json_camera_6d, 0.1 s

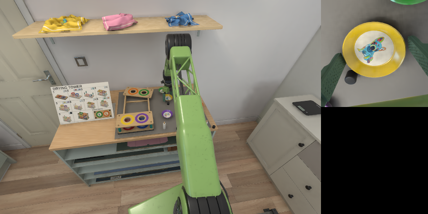R 67 -93 1375, 0 72 70, 59 -56 58, 104. Base. Camera 921, 0 -72 -69
{"arm": {"position": [0.067, -0.093, 1.375], "rotation": [-0.807, -0.412, 0.424, 0.591, -0.562, 0.578], "gripper": 0.104}, "base": [0.000, 0.000, 0.000]}

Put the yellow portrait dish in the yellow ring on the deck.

{"arm": {"position": [0.067, -0.091, 1.378], "rotation": [-0.807, -0.412, 0.424, 0.591, -0.563, 0.578], "gripper": 0.104}, "base": [0.000, 0.000, 0.000]}
